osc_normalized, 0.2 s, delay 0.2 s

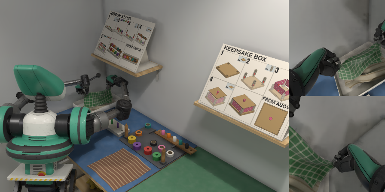R 812 -262 131, 51 21 -83, 64 56 53, 0, tips 16 42 123, 21 53 126, 4 52 124, -13 47 122, -28 49 110. L 671 -122 140, 27 -11 -96, -78 -60 -15, 0, tips 15 -45 122, 23 -57 126, 3 -55 125, -13 -50 122, -28 -52 109. Base. Camera -1275 -537 1165, 88 1 -47, 1 -100 1

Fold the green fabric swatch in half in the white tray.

[-0.003, -0.007, 0.015, 0.000, 0.000, 0.000, 1.00, 0.000, 0.000, 0.000, 0.000, 0.000, 0.000, 0.000, 0.000, 0.000, 0.000, 0.000, 0.000, 0.000, 0.000, 0.000, -0.003, -0.001, 0.008, 0.000, 0.000, 0.000, 1.00, 0.000, 0.000, 0.000, 0.000, 0.000, 0.000, 0.000, 0.000, 0.000, 0.000, 0.000, 0.000, 0.000, 0.000, 0.000, 0.000, 0.000, 0.000]
